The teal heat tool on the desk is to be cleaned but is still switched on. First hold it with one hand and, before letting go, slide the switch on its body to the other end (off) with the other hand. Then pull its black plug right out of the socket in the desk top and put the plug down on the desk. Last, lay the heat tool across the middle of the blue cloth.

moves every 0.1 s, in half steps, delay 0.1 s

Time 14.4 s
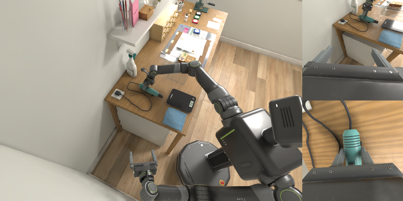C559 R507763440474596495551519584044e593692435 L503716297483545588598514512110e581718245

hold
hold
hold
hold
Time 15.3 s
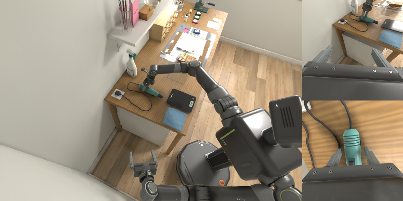C559 R507761440474596495551519584064e593691435 L503716297483545588598513512110e581718245

R480444487508498506500
R451454480513496511500
R429468474516496514500
R412480468519496516500
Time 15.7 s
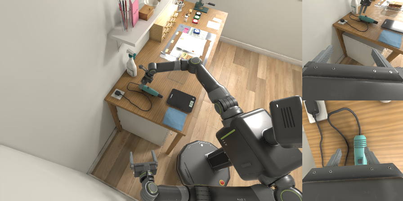C559 R499750437468595502548515586064e591684435 L503716297483545588598514512110e581718245

R404484466522496519500
R401486463522496519500
R403488463522496519500
R407496463519496517500 L504498499
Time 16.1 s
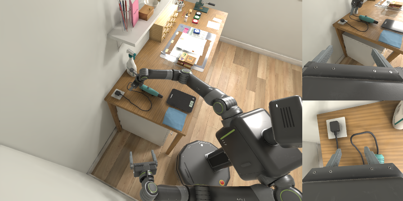C559 R477747430456588515544507589064e577702425 L503716297483545588598514512110e581718245

R416506467517496516500
R430512472516498512500
R447514479513498509500
R473510487
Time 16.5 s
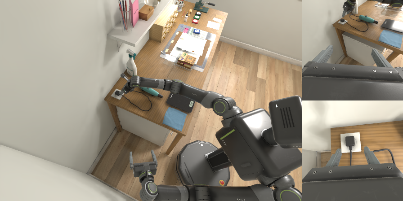C559 R459749423447581524542501591064e563713410 L503716297483545588598514512110e581718245

R497504497
hold
R504498501
R502500499
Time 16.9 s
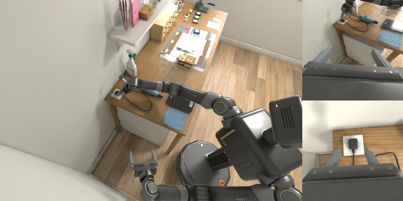C559 R457750422446580525541500591064e560714406 L503716297483545588598514512110e581718245

R495512504
R488524510
R480534512
R478538512500502500500
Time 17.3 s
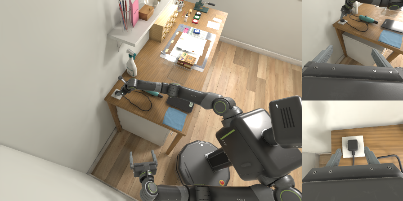C559 R454755424446580525541500591064e558715404 L503716297483545588598514512110e581718245

R480536512
R484530509500500500500
R489520507
R495512504
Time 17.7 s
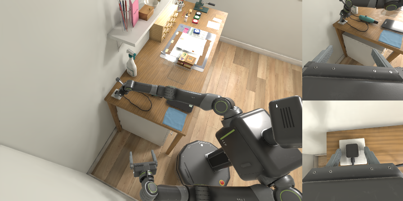C559 R449763426446581524542500591064e551713396 L503716297483545588598514512110e581718245

R500504500
hold
hold
R506496498500500500460
R506496498500500500460
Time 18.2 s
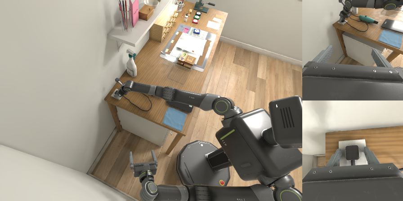C559 R448764427446581525542500591064e548711393 L503716297483545588598514512110e581718245

R505496496500500500460
hold
R506494498501500502460
R506494498501500502473
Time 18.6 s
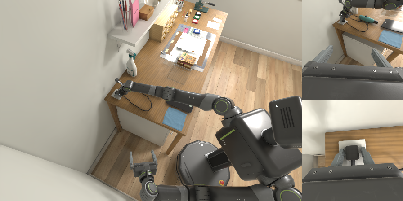C559 R448765427447581524542500591040e548711393 L503716297483545588598513512110e581718245

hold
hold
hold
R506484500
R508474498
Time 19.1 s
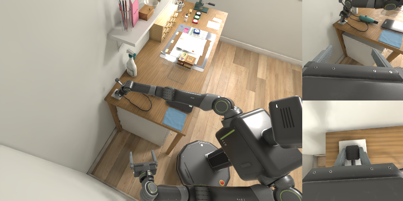C559 R448765426446581524541500591035e549711393 L503716297483545588598513512110e581718245

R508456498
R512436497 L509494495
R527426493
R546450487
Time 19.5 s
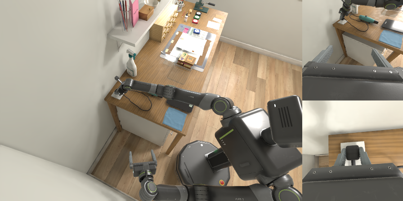C559 R449757426446580525542500591036e551711397 L503716297483545588598514512110e581719245

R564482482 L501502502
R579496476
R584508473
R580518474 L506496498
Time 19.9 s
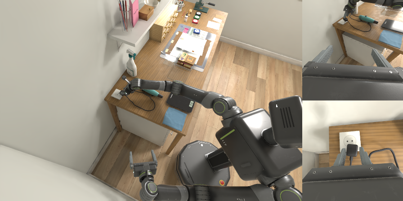C559 R466753422446580525542500591037e569716413 L503716297483545588598513512110e581718245

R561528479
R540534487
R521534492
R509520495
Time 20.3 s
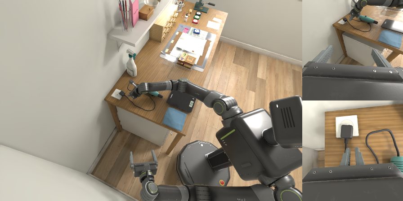C559 R475759419446580525542500591013e577718417 L503716297483545588598513512110e581718245

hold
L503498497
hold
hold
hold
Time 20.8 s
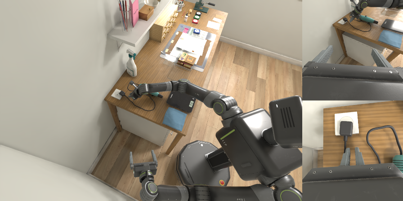C559 R475761419446580525542500591013e578719417 L503716297483545588598513512110e581718245

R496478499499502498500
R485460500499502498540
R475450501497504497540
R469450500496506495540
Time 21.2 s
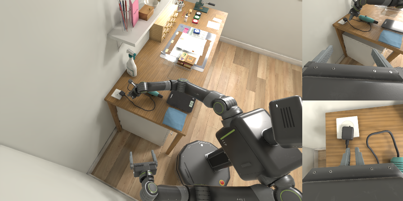C559 R473756419447581525543500590013e575718417 L503716297483545588598514512110e581718245

R465456501498506494540
R469468500499504496540
R484480500499502498534
R498490501
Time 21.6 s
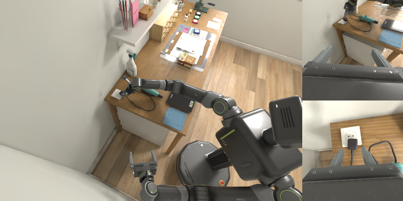C559 R465748419451584525546500589053e565714411 L503716297483545588598513512110e581718245

hold
hold
hold
hold
R499506498500508500494
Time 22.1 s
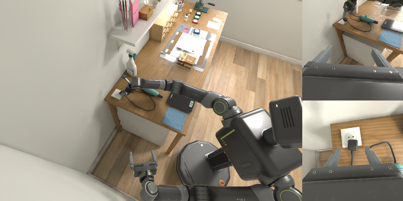C559 R465747419452584525546500589070e564713410 L503716297483545588598513512110e581718245

R496516499500514500500
R490526503500516500500
R486532508501514502500
R484538511501508502500
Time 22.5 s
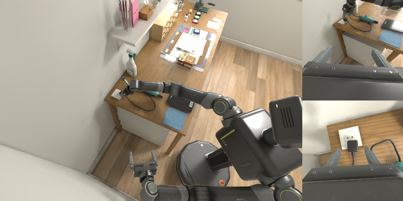C559 R463752420455584530555500584064e561716406 L503716297483545588598514512110e581718245

R483538513500504500500
R486530510500502500500
R491520505
R497508503
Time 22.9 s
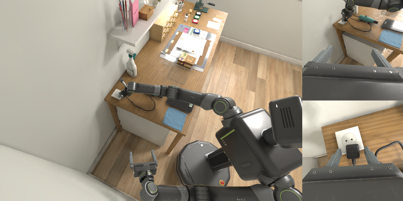C559 R459761422456584531557500582064e557717400 L503716297483545588598514512110e581718245

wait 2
R504496499500500500460
R504496499500500500460
R504496499501500502460
hold
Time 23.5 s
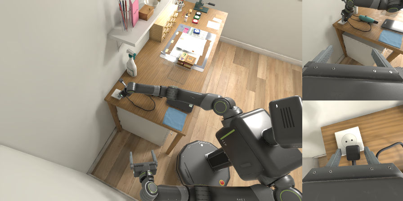C559 R458761423455584531557500582063e556717399 L503716297483545588598513512110e581718245

R504496499500500500460
R504496499500500500471
hold
hold
R506494498
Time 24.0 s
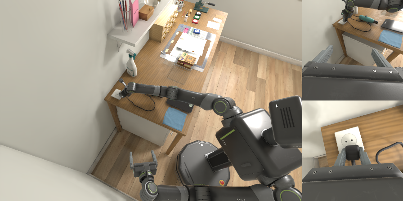C559 R458762423455584531557500582035e557717400 L503716297483545588598513512110e581718245

R517486495500498500500
R531478491500496500500
R548478487500492500500
R564486482500490500500
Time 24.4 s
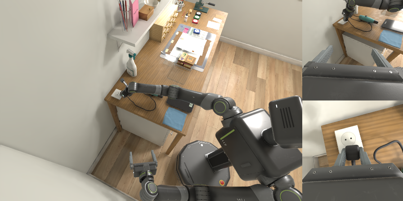C559 R461759422455584530556500583035e560718403 L503716297483545588598513512110e581718245

R566502482500490500500
R555516483500490500500
R536524488
R519522495498498501529
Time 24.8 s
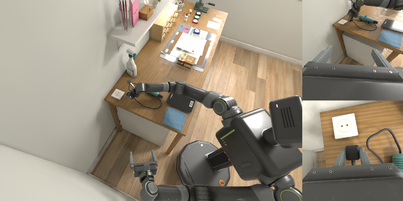C559 R474760418452583527549500587035e573720414 L503716297483545588598514512110e581718245

R510512497
hold
hold
hold
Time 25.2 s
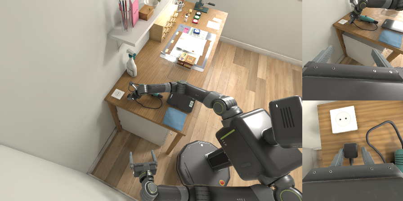C559 R476763418452584526549501587055e576721415 L503716297483545588598513512110e581718245

hold
hold
hold
R504494499 L504494499
R504482499e494488493 L504482499e498480501
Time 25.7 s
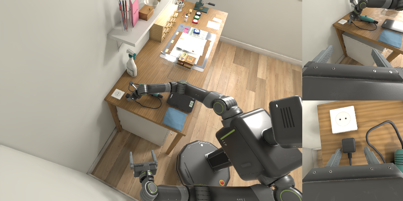C559 R476763418452584526549501587064e576721415 L503716297483545588598514512110e581718245

R502466499e493472491 L504466499e498462501
R502452499e492460494 L504454499e496452499
R504444499e493458498 L504446499e494450500
R504450499e493460496 L504452499e496452499
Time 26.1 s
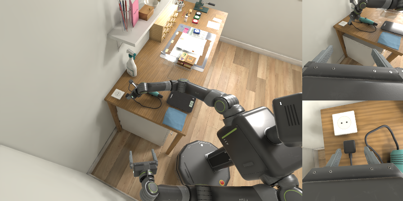C559 R476757418452584526549501587064e575715415 L503709297483545588598514512110e580712245

R504456499e494462493 L504458499e498454499
R504458499e493464491 L504460499e498454499
R502458499e493464491 L504458499e496454499
R502458499e493464491 L504458499e498454499
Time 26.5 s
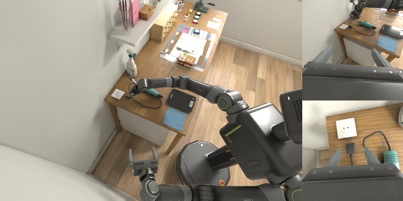C559 R476747418452584526549501587064e575705416 L503699297483545588598513512110e580703245

R503464497e493466491 L504464499e498456501
R503476497e495476489 L504476499e500466500
R504490499
hold
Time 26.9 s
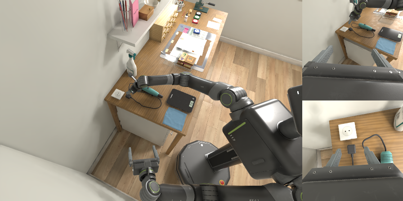C559 R476739418452584526549501587064e576697415 L503692297483545588598514512110e581695245

hold
hold
hold
R529500507498500494500
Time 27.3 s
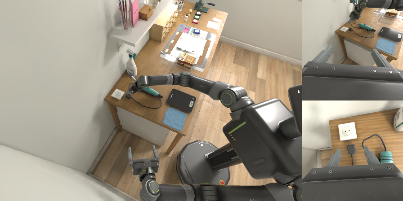C559 R476740418452584526549501587064e576697415 L503692297483545588598513512110e581695245

R556504516495500491500
R577506524493500489500
R591508529492502486500
R597510529491502484500
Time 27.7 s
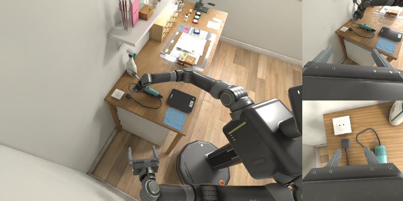C559 R487741421457587524549500587064e583692422 L503692297483545588598513512110e581695245

R599512529491502484500
R597516529491502484500
R591516529492502488500
R577514524493502491500
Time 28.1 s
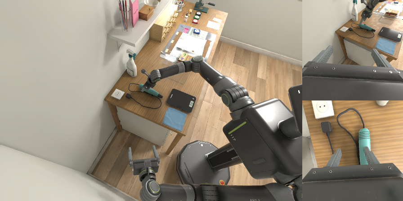C559 R508744428468593519550500587064e595677434 L503692297483545588598513512110e581695245

R561512518496500493500
R536506509
R513500503499500498500
hold
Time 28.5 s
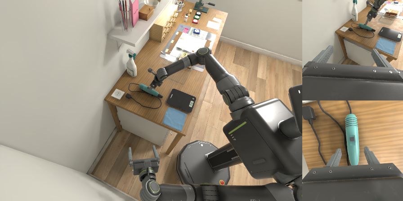C559 R520748432473595516551500586064e601665437 L503692297483545588598514512110e581695245

hold
R498496509492502502500
R491496519485502504500
R485502521483500507500
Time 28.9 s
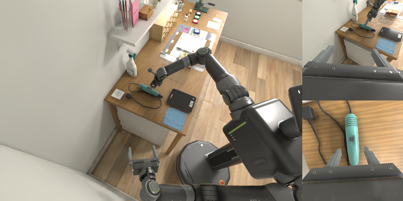C559 R520748433473595514551502586064e600664438 L503692297483545588598514512110e581695245

R481514520483500507500
R481532514489500505500
R481546507495500504500
R482552503
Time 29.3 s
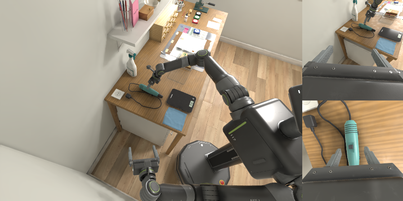C559 R515752438469595503551514585064e600671436 L503692297483545588598514512110e581695245

R485550500
R489538499500500500500
R493526498
R498512499
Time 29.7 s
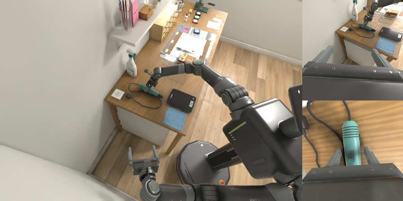C559 R511763438469595501551515585064e598686431 L503692297483545588598514512110e581695245

hold
hold
R504496499500502500463
hold
hold
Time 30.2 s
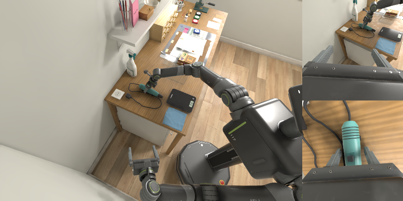C559 R511765438469595501551515584064e597688430 L503692297483545588598514512110e581695245

hold
hold
hold
R504494499
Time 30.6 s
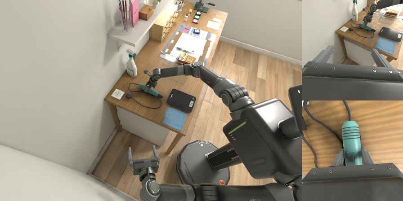C559 R510765438469595501552515584044e597688430 L503692297483545588598513512110e581695245

R504478499
R507460494
R516450481
R526452466 L505498496
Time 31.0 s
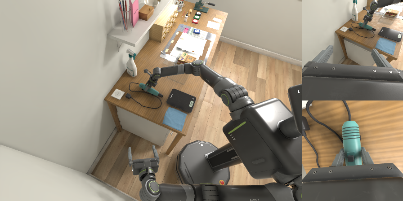C559 R511761438469595502552515584044e598685432 L503692297483545588598513512110e581695245

R540464450
R553476436500502500500
R558484426
R561488421498502501500
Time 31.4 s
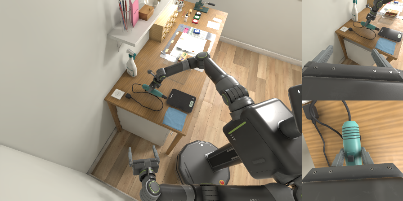C559 R519754427469595502552515584044e603672437 L503692297483545588598513512110e581695245

R563492420498504501500
R565492420
R565490420499502498500
R565492420499502498500
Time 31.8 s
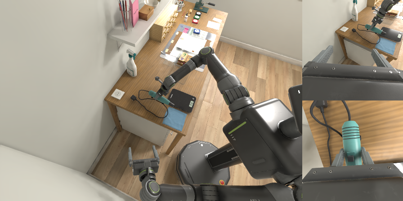C559 R532752410468595503554516583044e606665439 L503692297483545588598513512110e581695245

R563498420
R564502422500502500500
R560508425
R555512429
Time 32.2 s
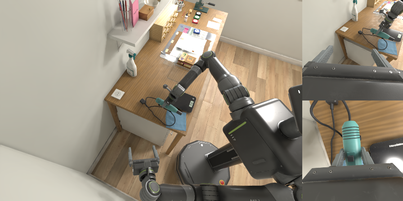C559 R546752393469595504555515582044e614675438 L503692297483545588598513512110e581695245

R548516439
R537516453
R522510473
hold
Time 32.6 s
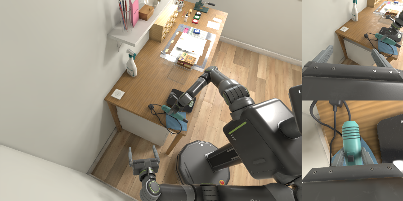C559 R556756380469595504555515582044e626700428 L503692297483545588598513512110e581695245

hold
R500496500498502501500
hold
R504496499500500500500
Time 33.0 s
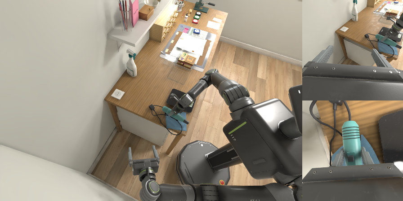C559 R557757379469595503556515581044e627701427 L503692297483545588598513512110e581694245

R505498496
R508504492
R513512488500498500500
R515518488
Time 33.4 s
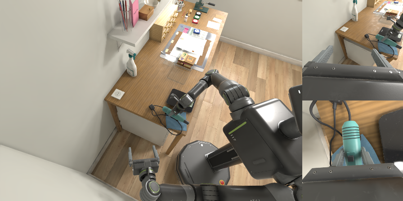C559 R557757378469595503556515581044e628703425 L503692297483545588598514512110e581695245

R514522490
R509522493
R505520496500498500520
R503510497
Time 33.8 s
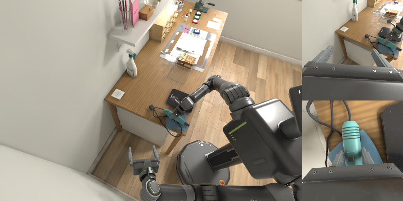C559 R559762376469595503555515582044e634710419 L503692297483545588598513512110e581694245

hold
hold
hold
hold
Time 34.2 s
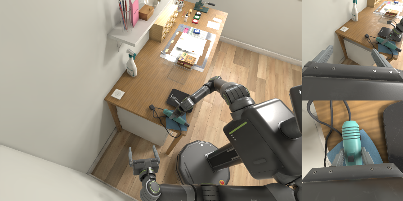C559 R559763376468595503555516582051e635711418 L503692297483545588598513512110e580694245

hold
hold
hold
hold
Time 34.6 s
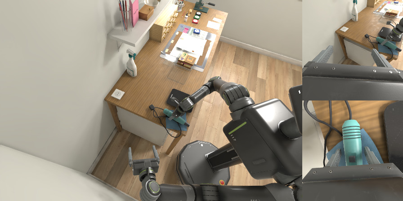C559 R559764376469595503555515582064e635711418 L503692297483545588598514512110e581694245

hold
hold
R500498500
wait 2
R502500499
hold
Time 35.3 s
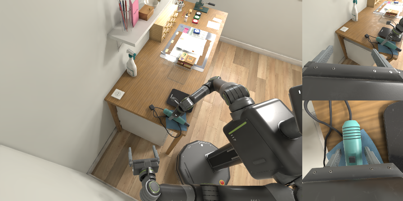C559 R559764376469595503555515582064e635711418 L503692297483545588598513512110e580694245

hold
R504472501
R503446503500502500540
R492432510500500500540
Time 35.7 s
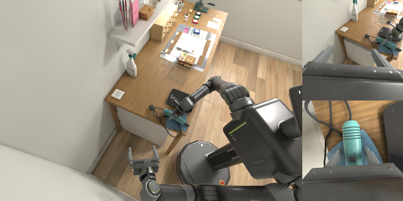C559 R559762376469595503555515582064e634709420 L503692297483545588598514512110e581694245

R479428520500500500540
R461430532500500500540
R448436537500500500540
R449446535500500500527
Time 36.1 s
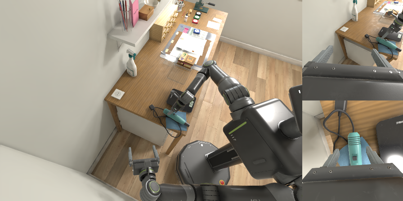C559 R554747381469595503555515582083e616683435 L503692297483545588598514512110e581694245

R458458528
R478476517
R495490505
hold
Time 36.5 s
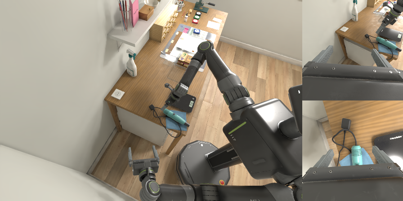C559 R545738387469595503555515582110e600653438 L503692297483545588598514512110e581695245

hold
hold
hold
hold
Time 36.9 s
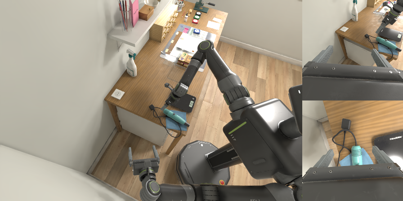C559 R545738387469595503555515582110e600653438 L503692297483545588598513512110e581695245

hold
R504496501
R506496500
hold
hold
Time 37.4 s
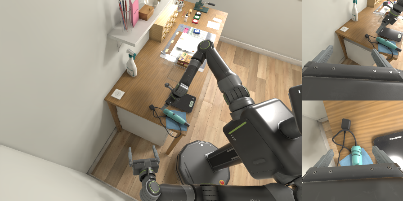C559 R545738387469595503555515582110e600652438 L503692297483545588598514512110e581695245

hold
hold
hold
hold
